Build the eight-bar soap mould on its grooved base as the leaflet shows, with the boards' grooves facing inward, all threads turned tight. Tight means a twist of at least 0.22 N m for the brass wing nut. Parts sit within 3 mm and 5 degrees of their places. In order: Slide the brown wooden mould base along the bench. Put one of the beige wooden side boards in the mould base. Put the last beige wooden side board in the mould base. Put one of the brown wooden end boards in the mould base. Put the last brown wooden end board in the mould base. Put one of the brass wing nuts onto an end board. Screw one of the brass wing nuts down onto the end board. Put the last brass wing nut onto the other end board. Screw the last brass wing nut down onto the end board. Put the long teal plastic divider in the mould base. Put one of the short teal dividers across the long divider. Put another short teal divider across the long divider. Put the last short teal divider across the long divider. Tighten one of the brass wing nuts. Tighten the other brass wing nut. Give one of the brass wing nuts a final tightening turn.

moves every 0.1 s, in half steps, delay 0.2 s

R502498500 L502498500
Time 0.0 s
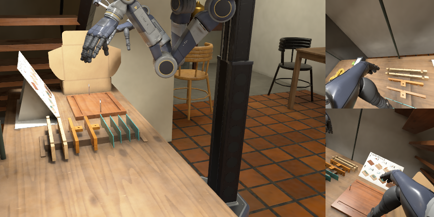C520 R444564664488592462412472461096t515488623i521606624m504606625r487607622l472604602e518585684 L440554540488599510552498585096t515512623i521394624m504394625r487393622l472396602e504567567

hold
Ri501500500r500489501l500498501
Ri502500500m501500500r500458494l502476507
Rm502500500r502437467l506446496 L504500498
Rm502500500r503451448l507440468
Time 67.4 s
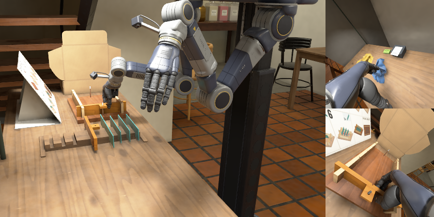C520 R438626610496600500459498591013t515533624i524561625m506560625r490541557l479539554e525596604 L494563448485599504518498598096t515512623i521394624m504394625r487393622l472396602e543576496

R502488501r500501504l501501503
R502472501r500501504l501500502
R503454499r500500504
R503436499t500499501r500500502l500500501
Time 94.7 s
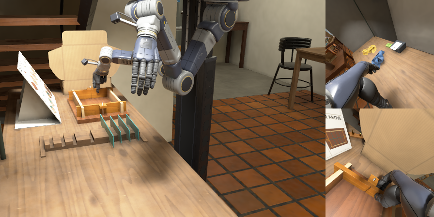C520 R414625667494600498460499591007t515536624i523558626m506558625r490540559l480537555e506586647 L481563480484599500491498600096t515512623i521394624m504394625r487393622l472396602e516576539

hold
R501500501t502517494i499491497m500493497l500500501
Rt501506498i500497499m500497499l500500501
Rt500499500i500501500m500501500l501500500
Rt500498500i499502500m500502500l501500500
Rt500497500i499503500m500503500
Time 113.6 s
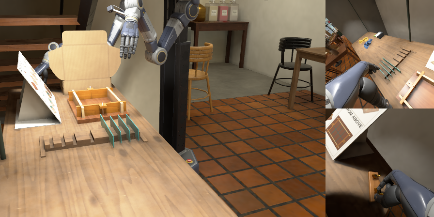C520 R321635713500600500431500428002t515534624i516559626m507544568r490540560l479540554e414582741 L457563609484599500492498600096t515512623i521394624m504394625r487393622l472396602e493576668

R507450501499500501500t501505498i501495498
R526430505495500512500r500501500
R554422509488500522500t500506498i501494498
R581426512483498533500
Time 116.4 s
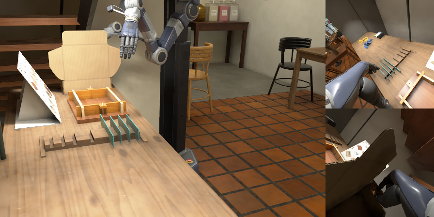C520 R394585722463588471445454431002t515535625i516558625m507545563r490543556l478542551e486577798 L457563608484599501492498600096t515512623i521394624m504394625r487393622l472396602e493576668

B493504500
B483510500
R507496504500500500500 B473516501
R512494505 B464521501
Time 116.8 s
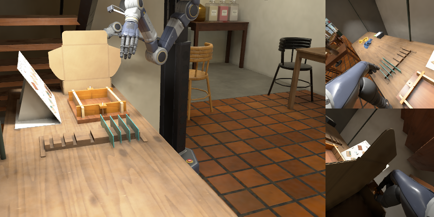C520 R395585722463588471444454431002t515535625i516558625m507545563r490543556l478542551e487577798 L458564609485599501492498600096t515512623i521394624m504394625r487393622l472396602e494576668

B457525502
B451528502
B447531501
B445532501
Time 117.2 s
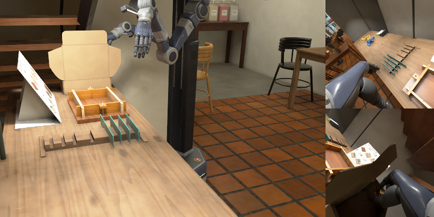C520 R412585728463588471445454430002t515535625i516558625m507545563r490543556l478542551e503577805 L475563615484599500492498600096t515512623i521394624m504394625r487393622l472396602e510576675

B444533502
B444532502
B447530501
B452528501
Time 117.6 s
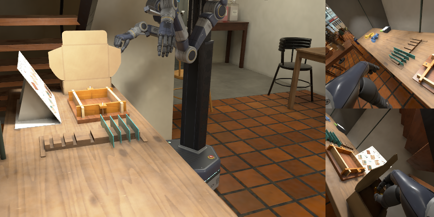C520 R437585738463588471445454430002t515535625i516558625m507545563r490543556l478542551e528577815 L501563625485599500492498600096t515512623i521394624m504394625r487393622l472396602e536576685

B458525501
B466520501
B475514501
Rt500512496m500500499 B484509501
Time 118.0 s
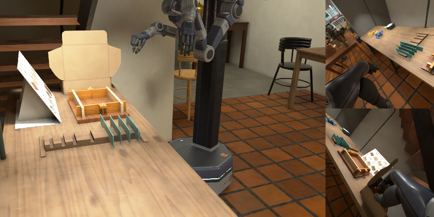C520 R461585747463588471445454430002t515535625i516558625m507545563r490543556l478542551e551578824 L525563635484599500491498600096t515512623i521394624m504394625r487393622l472396602e560576694

B494505500
B503507500
B512516500
B519528500
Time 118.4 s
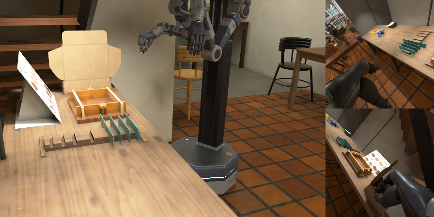C520 R470585750463588471445454430002t515535624i516558625m507545563r490543556l478542551e559578827 L534563638484599500491498600096t515512623i521394624m504394625r487393622l472396602e568576698

B525538501
B530545501
B533549501
B533550500
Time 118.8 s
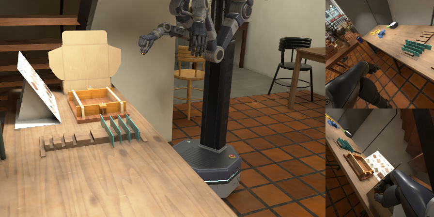C520 R473585738464588471445454430002t515535624i516558625m507545562r490543556l478542551e563578815 L537563626485599500491499600096t515512623i521394624m504394625r487393622l472396602e573576685

B531547500
B528542501
B522534501
B516524500
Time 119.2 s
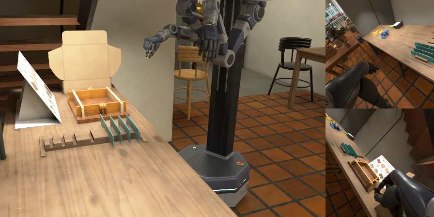C520 R482585712464589471445455430002t515535624i516558625m507545562r490543556l478542551e572578790 L546564600484599501491498600096t515512623i521394624m504394625r487393622l472396602e581576661

B508512500
B505501500
B509493500
B519488500
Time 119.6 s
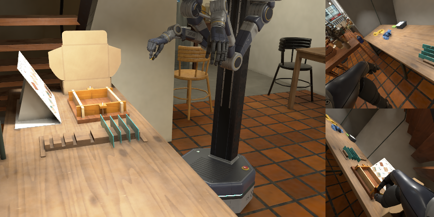C520 R487585699463588471446454429002t515535624i516558625m507545562r490543556l478542551e576577778 L552564587484599501491498600096t515512623i521394624m504394625r487393622l472396602e585576648

B530483500
B539478500
B546474500
B550471500
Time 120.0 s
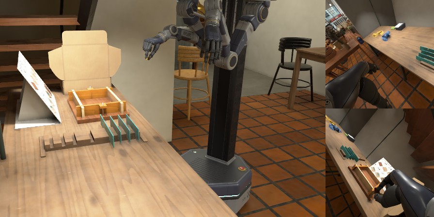C520 R478585698463588470446454430002t515535624i516558625m507545562r490543556l478542551e568578774 L543563586484599500491499600096t515512623i521394624m504394625r487393622l472396602e577576645

B554469500
B556468500
B556468500
B554468500
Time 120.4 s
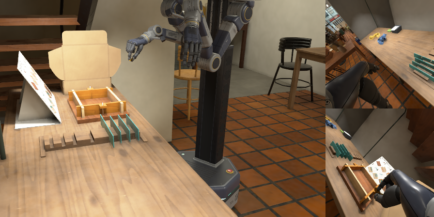C520 R455585687464588471446454430002t515535624i516558625m507545562r490543556l478542551e545578764 L520563575484599500491498600096t515512623i521394624m504394625r487393622l472396602e554576635

B551470500
B546473499
R504498504 B539478499
B531482500
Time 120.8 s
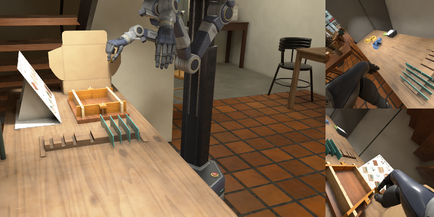C520 R429585676464589471445455430002t515535624i516558625m507545562r490543556l478542551e519577754 L494564564485599500491498600096t515512623i521394624m504394625r487393622l472396602e529576624

B522487500
B512493500
hold
hold
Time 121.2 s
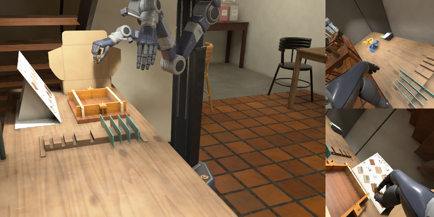C520 R413585670464589471445455430002t515535624i516558625m507545562r490543556l478542551e505577748 L478564558485599500491498600096t515512623i521394624m504394625r487393622l472396602e513576618

hold
hold
hold
hold
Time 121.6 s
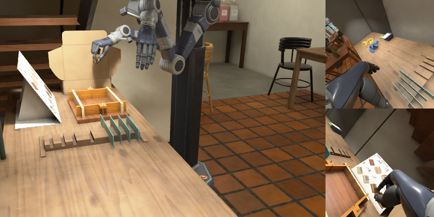C520 R414585670463588471446454430002t515535624i516558625m507545562r490543556l478542551e504577747 L479563558484599500491498600096t515512623i521394624m504394625r487393622l472396602e513576618

hold
hold
hold
hold
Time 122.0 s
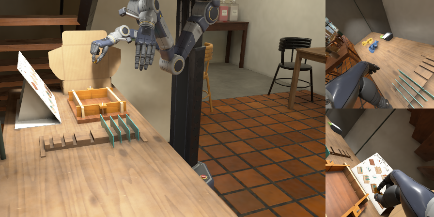C520 R413585670464589471445454430002t515535624i516558625m507545562r490543556l478542551e503578747 L477564558485599500491498600096t515512623i521394624m504394625r487393622l472396602e512576618

R505506486502490504500
R512512467503478506500
R516516452503466508500
R520522442506458511500
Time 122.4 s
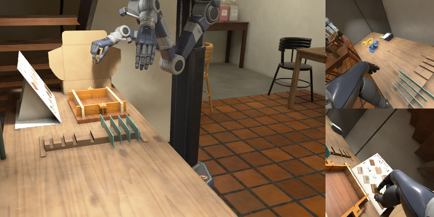C520 R413586668463588470448454428002t515535624i516558625m507545562r490543556l478542551e502578748 L478563558484599500491498600096t515512623i521394624m504394625r487393622l472396602e512576618

R522526430507450513500
R524526423510446512500
R525528422512446511500
R526528420513444510500
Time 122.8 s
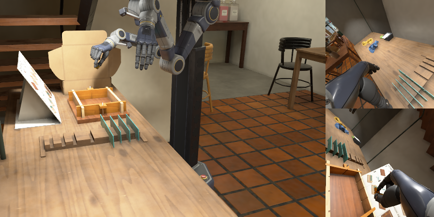C520 R417591655467587463476455414002t515535624i516558625m507545562r490543556l478542551e490584748 L478563558484599500491498600096t515512623i521394624m504394625r487393622l472396602e512576618

R525526419516444507500
R524524420517446505500
R524524423521448504500
R522524424524448501500
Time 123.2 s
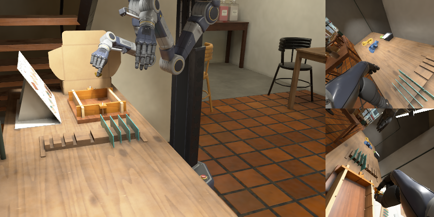C520 R422597637477589461517464408002t515535624i516558625m507545562r490543556l478542551e475594729 L478563558484599500491498600096t515512623i521394624m504394625r487393622l472396602e512576618

R521522426528450499500
R521520429531452496500
R520518430534452496500
R518518432532454498500
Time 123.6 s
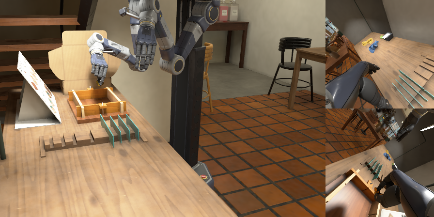C520 R427603620490595471553480417002t515535624i516558625m507545562r490543556l478542551e466594699 L478563558484599500491498600096t515512623i521394624m504394625r487393622l472396602e512576618

R518518440527460498500
R516520454521470498500
R509528473514482500500
R505534489507490498500
